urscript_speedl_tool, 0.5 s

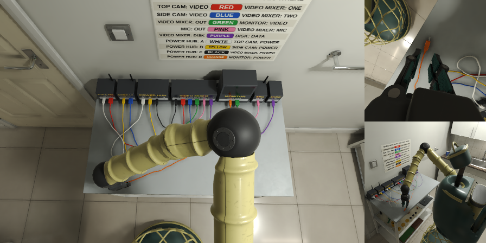R -252 1056 105, 1 100 1, -31 -1 95, 29. Base. Camera 1119, 0 94 33, 100 0 0

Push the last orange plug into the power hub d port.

speedl(in_tool([0.003, -0.001, 0.030, 0.00, 0.00, 0.00]), a=5)
rq_move(189)
set_base([0.000, 0.000, 0.000])
